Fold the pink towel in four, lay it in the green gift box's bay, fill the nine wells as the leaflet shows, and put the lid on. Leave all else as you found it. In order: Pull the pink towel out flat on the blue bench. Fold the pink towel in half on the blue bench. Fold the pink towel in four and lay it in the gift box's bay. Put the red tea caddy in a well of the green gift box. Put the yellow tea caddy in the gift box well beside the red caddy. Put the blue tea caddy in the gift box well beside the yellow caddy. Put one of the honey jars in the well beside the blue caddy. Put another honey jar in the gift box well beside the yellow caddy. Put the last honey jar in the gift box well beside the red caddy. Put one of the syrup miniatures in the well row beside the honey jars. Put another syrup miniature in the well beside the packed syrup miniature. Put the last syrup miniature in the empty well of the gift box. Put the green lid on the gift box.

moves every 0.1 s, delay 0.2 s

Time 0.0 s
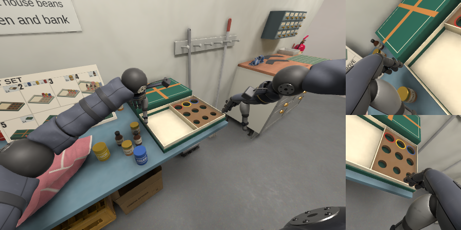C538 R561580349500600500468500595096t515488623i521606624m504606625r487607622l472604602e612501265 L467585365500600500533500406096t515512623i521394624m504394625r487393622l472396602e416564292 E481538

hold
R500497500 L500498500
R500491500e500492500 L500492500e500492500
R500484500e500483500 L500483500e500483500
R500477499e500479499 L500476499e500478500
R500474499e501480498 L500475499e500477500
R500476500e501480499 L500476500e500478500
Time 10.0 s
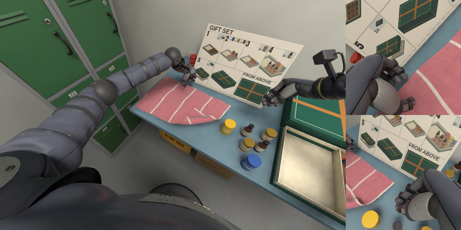C555 R579587330455589499530517594000t515541624i521551626m504550625r488551622l472553609e636558243 L521623391500600500426500433036t515479624i521427625m504428625r488427622l472425609e439579328 E514555

R466489514499498487500t501502499i499497499e483477546
R470488511500499486500i499498499e481476541
R475488509501499487500e480474534
R480488508502500487500t501504499i500497499e481474528
R485489507502500488500e481475523
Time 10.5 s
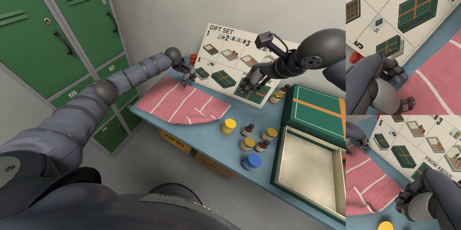C555 R560581338479598494528512595000t515541624i521551626m504549625r488551622l472553609e626546267 L521623391500600500426500433036t515479624i521427625m504428625r488427622l472425609e440579328 E514555

R487488506503500490500e483477518
R490491504503501491500e487482513
R494493502502501493500e488485510
R496495502501501495500
hold
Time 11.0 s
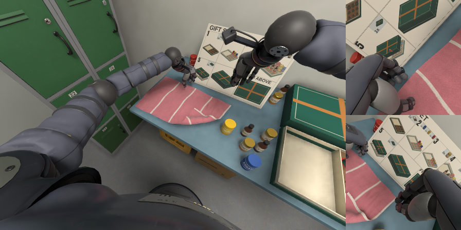C555 R555576342498600499531502595000t515541624i521551626m504550625r488551622l472553609e618534276 L521623391500600500426500433036t515479624i521427625m504428625r488427622l472425609e440579328 E514555

R499499500501500499500
hold
hold
hold
hold
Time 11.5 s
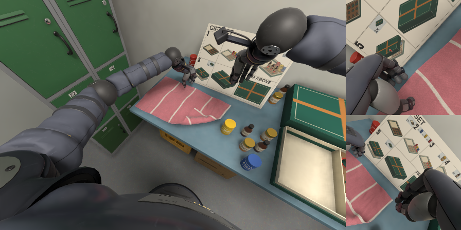C555 R554575342500600500532500595000t515541624i521551626m504550625r488551622l472553609e616533277 L521622391500600500426500433036t515479624i521427625m504428625r488427622l472425609e439579328 E514555

R494510501500503500500
R487522503500508500500
R481532505500512500500
R476539507500515500500
R474543507500516500500e468516529
R474543506500516500500
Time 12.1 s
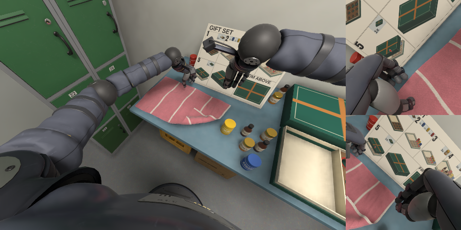C555 R548586343500600500544500590000t515541624i521551626m504550625r488551622l472553609e608538287 L521622391500600500426500433036t515479624i521427625m504428625r488427622l472425609e439579328 E514555

R474542506500516500500
R474543505500516500500
R478542505500513500500 L500500500
R483540504501510500500e474523511
R490532502501506500500e483517506
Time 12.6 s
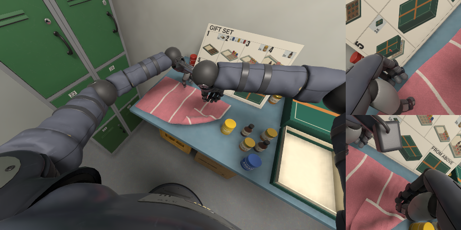C555 R534609347500600500569500572000t515541624i521551626m504550625r488551622l472553609e589552299 L521622391500600500426500433036t515479624i521427625m504428625r488427622l472425609e439579328 E514555

R497523500e492513502
R500512500e498507500
R501504500500500501500e500501500
R500500499e500501500
R500499500500500500500
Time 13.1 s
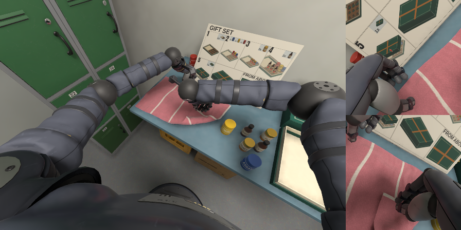C555 R530623348500600500574500567000t515541624i521551626m504550625r488551622l472553609e584557301 L521623391500600500426500433036t515479624i521427625m504428625r488427622l472425609e439579328 E514555

R500499500
hold
hold
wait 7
R500511500 L500511500
R500522500 L500522500500501500500
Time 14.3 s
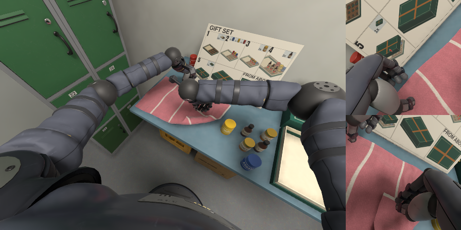C555 R530623348500600500574500567000t515541624i521551626m504550625r488551622l472553609e584558301 L521623391500600500426500433036t515479624i521427625m504428625r488427622l472425609e439579328 E514555

R500525500 L500525500
R500521500 L500521500
R499516499e497506500 L500516500
R499510499 L500511500
R500509499t501509497i499491497m500498499r500496500l500496500 L500508499
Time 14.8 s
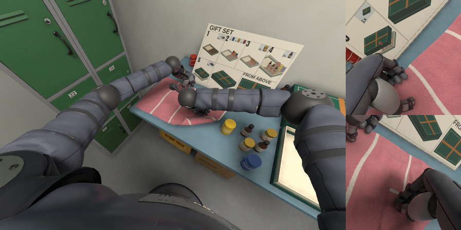C555 R530633348500600501574500567000t515542624i521550626m504549625r488551622l472553609e583563301 L521633392500600500425500434036t515479624i521428625m504428625r488427622l472425609e441583326 E514555

Rt502515494i498488495m500496498
Rt502515494i498488495m500496498
hold
Lt501501501m500499501
hold
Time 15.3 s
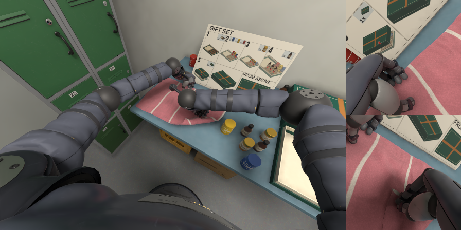C555 R530633349500600502574499567000t513543623i520550625m504548624r488547622l472549609e583564301 L522633392500600501425501434035t514478624i521428625m504428625r488427622l472425609e441584327 E514555

R502508498
R503505493
R504502486 Li501500501m500498500
R505501478
R506502473
R507502471e512500495 Lt501501500
R507501471e512499495 Li500498500
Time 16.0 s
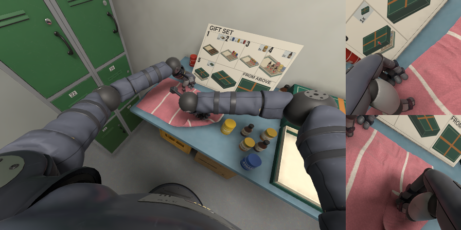C555 R531633341500600501574500567000t513543623i520550625m504548625r488547622l472549609e587564299 L522633392500600501425501434036t515479625i521429626m504427625r488427622l472425609e441583326 E514555

R506502471e510502495
R506502471e510502495
R506502470
R507502471 L499508500t502501500i500497501
R506501471
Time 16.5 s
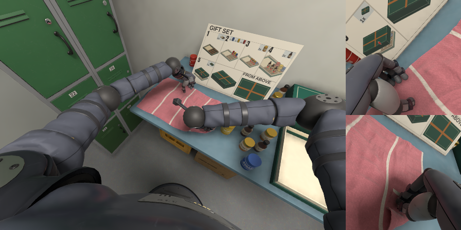C555 R535633324500600501574500567000t513543623i520550625m504548625r488547622l472549609e593564297 L522633392500600501425501434036t515479624i521428625m504427625r488427622l472425609e441583326 E514555

R506502471 Lm499500501
R506502476e505501497 Li500497500
R505501481e501495500 Li500496500
R503501489e500495501 Li500496500
hold
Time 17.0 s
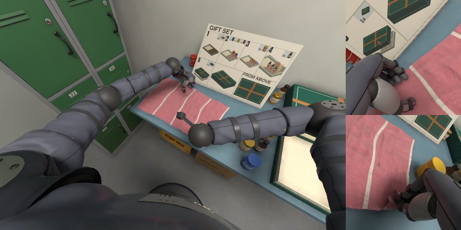C555 R537633310500600501574500567000t513543623i520550626m504548625r488547622l472549609e596565295 L522633392501600501425501434036t516479624i521429625m504427625r488427622l472425609e441584326 E514555

Lm500500501
Lt500499500
hold
Lm501499500
Lt500502500i500496500m501496500r500497500l500497500
Rt503507497i501494498m500502500r499505501l499505501 Lt500504500i500494500m501494500r500496500l500496500
R500500501t502490501i501510501m499517503r499514501l497515502 L499507500t500505500i500494500m500494501
R500499501t502475502i501523500m500527503r499523501l499525501 L499505500t500506500i500494500m500494501
